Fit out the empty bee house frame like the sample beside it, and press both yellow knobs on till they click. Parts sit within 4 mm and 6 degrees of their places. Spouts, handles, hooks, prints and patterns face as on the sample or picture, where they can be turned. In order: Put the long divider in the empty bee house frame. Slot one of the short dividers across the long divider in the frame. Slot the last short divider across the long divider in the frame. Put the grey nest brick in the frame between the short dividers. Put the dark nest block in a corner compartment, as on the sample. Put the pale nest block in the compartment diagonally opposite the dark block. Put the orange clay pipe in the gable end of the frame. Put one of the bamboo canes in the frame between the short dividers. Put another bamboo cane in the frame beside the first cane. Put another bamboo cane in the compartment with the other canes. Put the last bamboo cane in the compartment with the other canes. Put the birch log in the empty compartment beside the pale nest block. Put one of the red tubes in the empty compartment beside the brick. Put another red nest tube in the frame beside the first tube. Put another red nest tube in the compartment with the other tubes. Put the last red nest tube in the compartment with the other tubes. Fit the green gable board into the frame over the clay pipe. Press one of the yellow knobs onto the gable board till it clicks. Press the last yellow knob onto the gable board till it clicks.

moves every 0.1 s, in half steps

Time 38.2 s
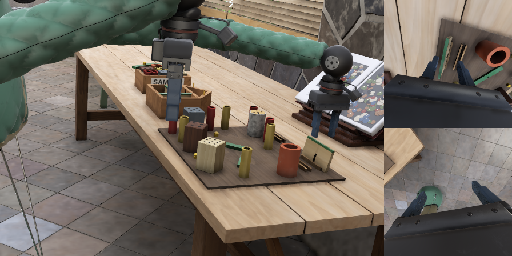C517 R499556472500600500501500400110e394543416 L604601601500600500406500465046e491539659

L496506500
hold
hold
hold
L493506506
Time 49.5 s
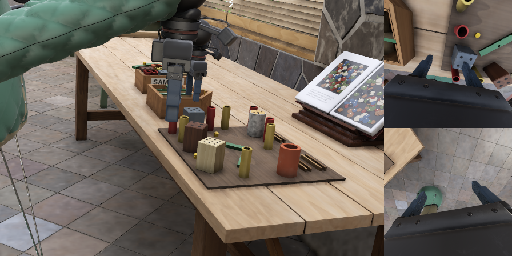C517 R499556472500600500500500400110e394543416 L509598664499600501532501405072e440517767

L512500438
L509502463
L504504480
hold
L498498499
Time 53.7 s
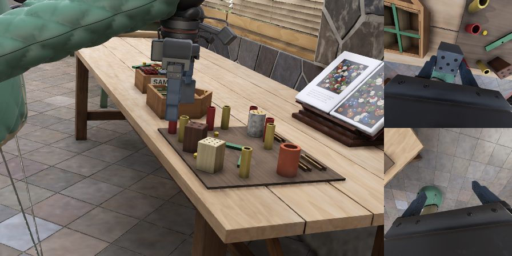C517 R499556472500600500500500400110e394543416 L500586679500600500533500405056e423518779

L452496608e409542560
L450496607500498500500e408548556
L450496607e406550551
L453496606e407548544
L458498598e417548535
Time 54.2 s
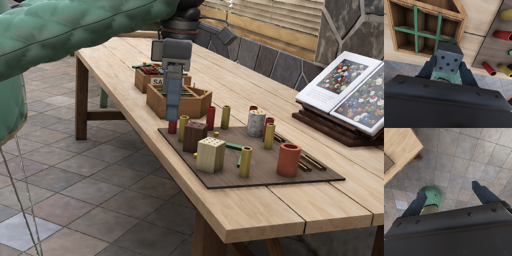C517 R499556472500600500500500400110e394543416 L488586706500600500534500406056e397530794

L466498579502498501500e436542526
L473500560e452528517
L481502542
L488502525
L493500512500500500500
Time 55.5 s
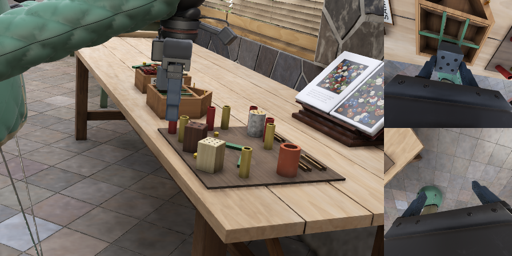C517 R499556472500600500500500400110e395543416 L482587721500600500534500406056e383539799

hold
hold
L499500502
L501504503499502502500
L499510502
L498514499
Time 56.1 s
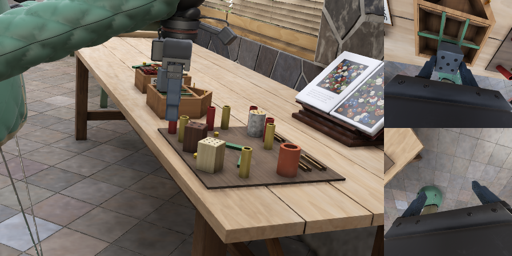C517 R499556472500600500500500400110e395543416 L482588721499600500534500406056e383539799

L498524499
L498532499
L497542501
L497550501
L498548499
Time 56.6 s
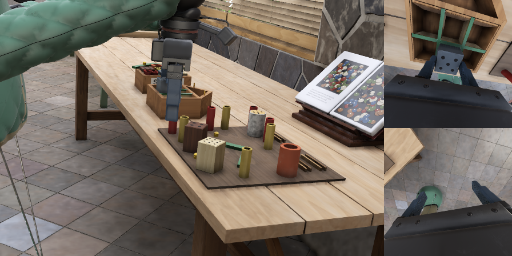C517 R499556472500600500500500400110e395543416 L482599721499600500534500406056e383541799

L498540499
L498528499
L497516501
hold
hold
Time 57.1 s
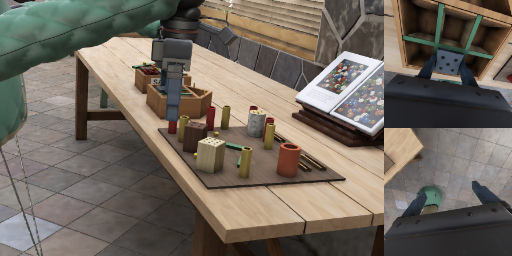C517 R499556472500600500500500400110e395543416 L482606721499600500534500406056e384543799

L498500499500500500510
L498500499500500500509
hold
hold
L497494501
L497478501e510486496
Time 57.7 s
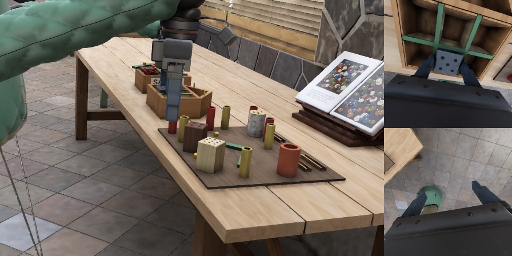C517 R499556472500600500500500400110e395543416 L482607721499600500534500406065e384543799

L500460496
L507454473500504500500
L514462445500510500507
L523474417500514500500
L528484397500516500500e601442463
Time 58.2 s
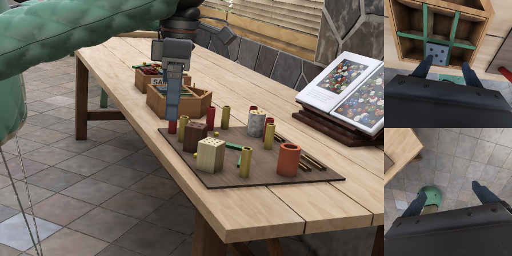C517 R499556472500600500500500400110e395543416 L485598711499600500528500404072e393536796

L530492389500518500500e612442452
L530494389498520499500e613448444
L527498390498520499500e610456441
L528496393499518497500e608460436
L529498391499518497500e608466429
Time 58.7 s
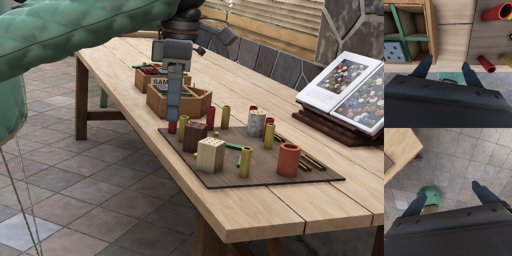C517 R499556472500600500500500400110e395543416 L493597683499600500512500401072e419523783

L529498391498520499500e605470426
L528498393500520500500e603476421
L528496393498518499500e599480415
L529496391498518499500e594480413
L528498393498518499500e591484409
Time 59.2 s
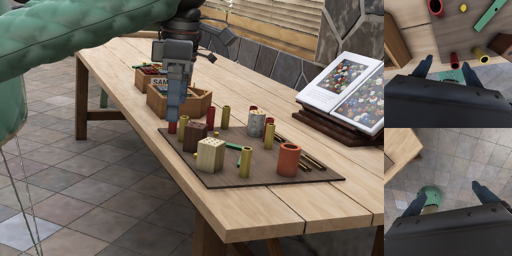C517 R499556472500600500500500400110e394543416 L501597654499600500495500400072e444516763

L528498393499518497500e585488407
L531496392499520497500e583490402
L529498395500518500500
L527498396500518500500
L525498406498516499500e562506411
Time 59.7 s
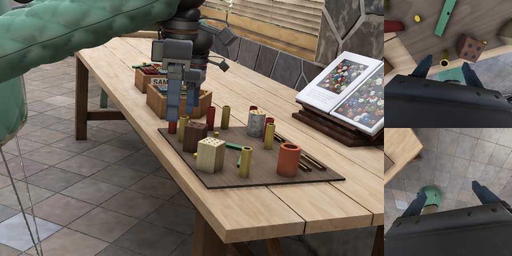C517 R499556472500600500500500400110e394543416 L509597626499600501479501402072e463513740

L521500422499514497500e549502423
L513500447499510497500
L506502468498506499500
L504500489
L501500498
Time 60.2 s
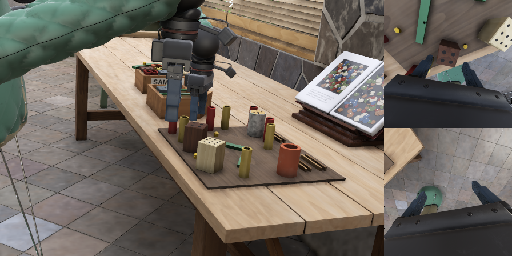C517 R499556472500600500501500400110e395543416 L513598613500600500471500404072e470513728

hold
hold
hold
hold
hold
L496498505
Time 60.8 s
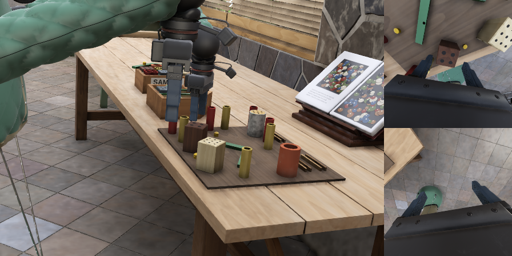C517 R499556472500600500500500400110e394543416 L513599613500600500471500404072e470513728

hold
L499496504
L499496502
hold
L497500501
L497512501
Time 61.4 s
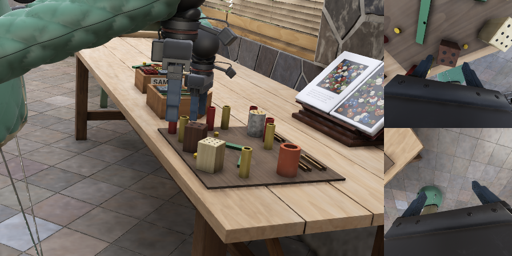C517 R499556472500600500500500400110e395543416 L513599613500600500471500404072e470513729

L497524501
L497532501
L497530501
L499522502
L499514502
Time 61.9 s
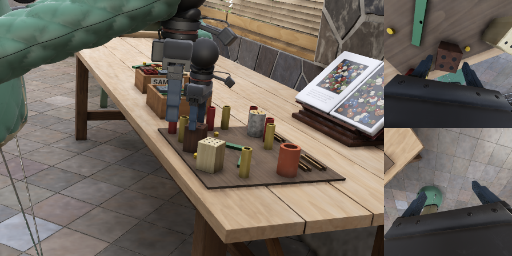C517 R499556472500600500500500400110e395543416 L513606613500600500471500404072e472517728

hold
hold
L497498503501500498460
L497498503501500498460
L497498501500500500460e507500488
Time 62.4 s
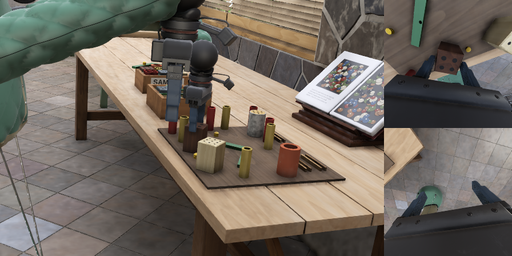C517 R499556472500600500500500400110e394543416 L513607613501600500471500404056e472518728

L499496502500500500460
L499496502500500500490
L499496502500500500490
L497496501500500500490
hold
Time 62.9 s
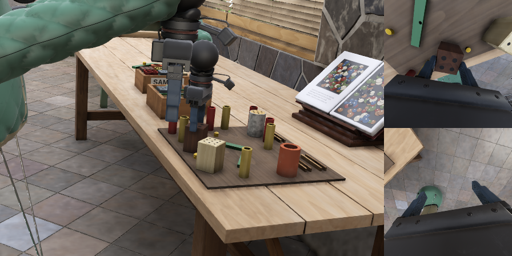C517 R499556472500600500500500400110e394543416 L513607613500600500471500404055e472517728

hold
hold
hold
L499474504
L499446504
L499414502e490468498
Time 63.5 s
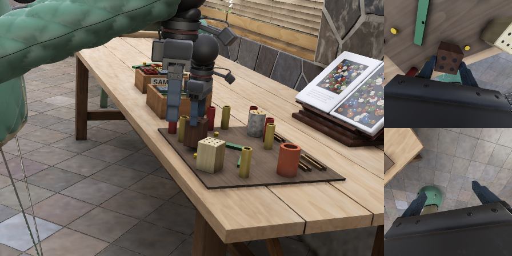C517 R499556472500600500500500400110e394543416 L513601613500600500471500404055e471515728

L499396504e486458498
L494398519500498500500e478460511
L490416541500494500500e473474530
L487436575500490500500e460486555
L483458601500486500500e450500575
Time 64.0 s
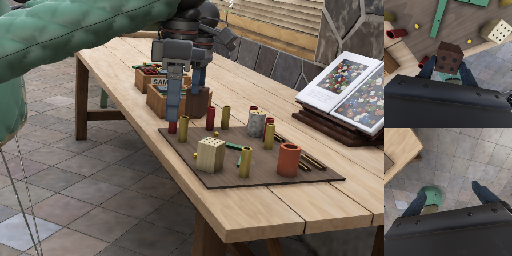C517 R499556472500600500501500400110e395543416 L511580624501600500476500403055e462505737

L481476615500484500500e443506583
L480486619500484500500e438512583
L479492617500484500500e438518579
L478496618500482500500e433524581
L478498618500482500500e433526576
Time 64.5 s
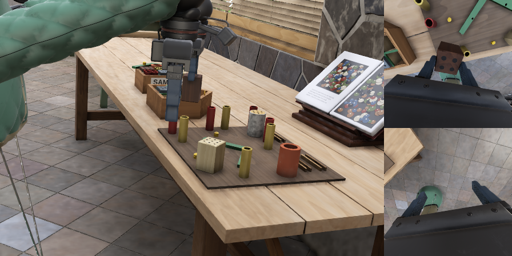C517 R499556472500600500500500400110e394543416 L506578654501600500491500400055e444508760

L481498617500484500500e430526571
L481496617500484500500e430532567
L480496619502482501500e426534565
L479496617502484501500e427534559
L479496617500484500500e424534555
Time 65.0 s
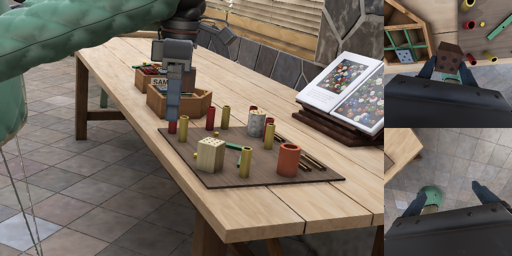C517 R499556472500600500500500400110e394544416 L502578684501600500505500400055e422516779

L481496617500484500500e425538552
L480496619500484500500e425540547
L480498619500484500500e428540540
L480498619500482500500e427542537
L478498618500482500500e432540531
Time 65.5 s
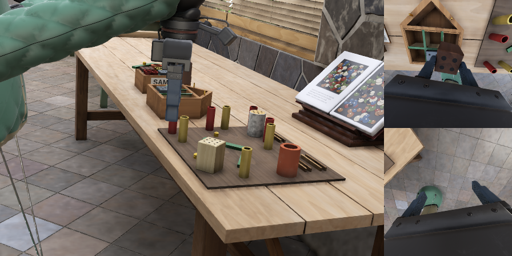C517 R499556472500600500500500400110e394543416 L497578714501600500520499402055e400527793

L479502617502484501500
L480508613502484501500
L483516601500486500500
L488524579500488500500
L490528556500492500500
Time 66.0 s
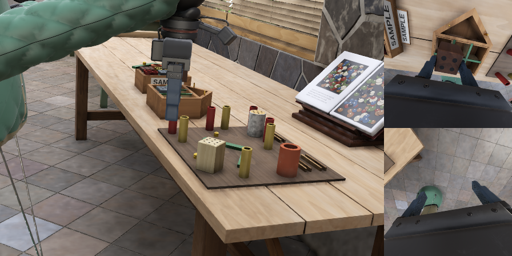C517 R499556472500600500500500400110e394543416 L493582740500600500532500405055e383539799

L494526530
L496520511
L497510501
hold
L498496499
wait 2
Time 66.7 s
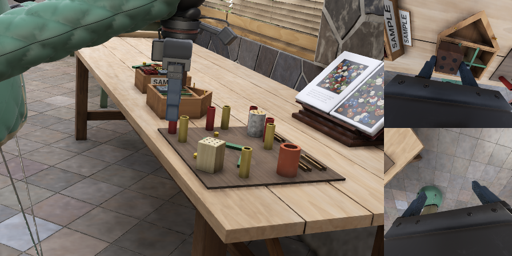C517 R499556472500600500500500400110e395543416 L492587742500600500533500406055e380542800

hold
hold
L499496497
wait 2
L498496499500498500500
hold
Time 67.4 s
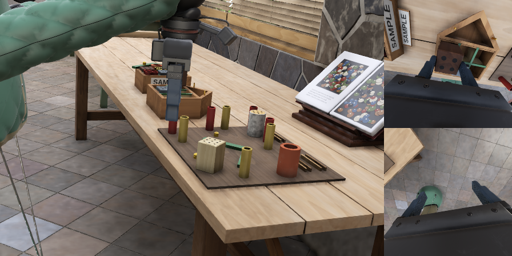C517 R499556472500600500500500400110e395543416 L492587742500600500534500406055e380542800

hold
L496502499
L496508499
L496512500
L497514501
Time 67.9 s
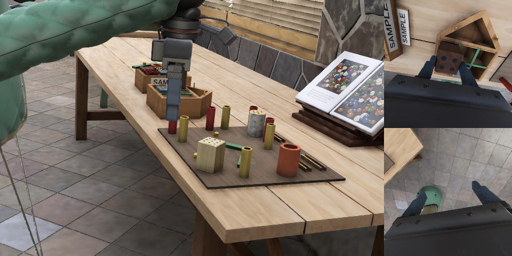C517 R499556472500600500500500400110e395543416 L492589742500600500534500406055e380542800

L498524499
L498534499
L498546499e510494497
L498550499e512494496
L498546499e514502497
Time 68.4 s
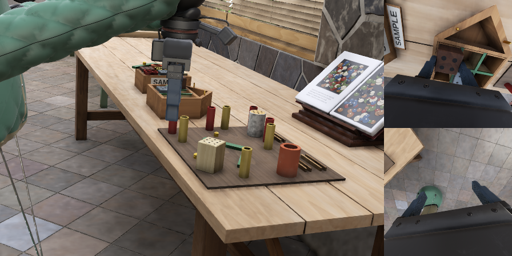C517 R499556472500600500500500400110e395544416 L492600742500600500534500406055e380543800

L496542500e514508497
L496530499500500500500e514502497
L498518499e514498497
hold
hold
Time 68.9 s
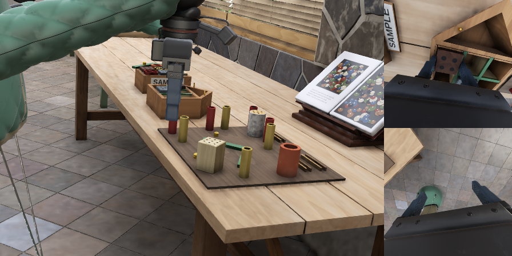C517 R499556472500600500500500400110e394543416 L492607742500600500534500406055e380544800

hold
hold
L497500501500500500510
hold
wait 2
L498494499
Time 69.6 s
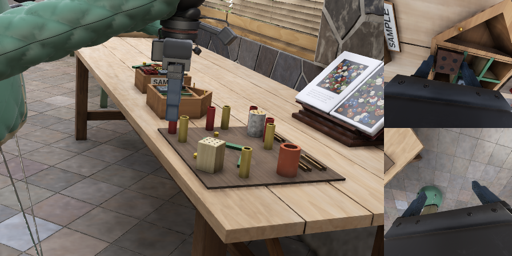C517 R499556472500600500500500400110e394543416 L492607742500600500534500406065e380544800

L499476497
L500458494
L504454469500504500500
L509462439500510500506
L518474408500514500500e573458480
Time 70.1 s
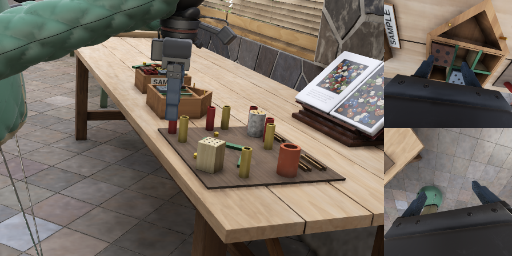C517 R499556472500600500500500400110e394543416 L493599736500600500531500405065e384542799

L520486392500516500500e587452472
L521492383500518500500e596450465
L519496383500518500500e601452459
L519498383498518499500e600456454
L519498383498518499500e603460449
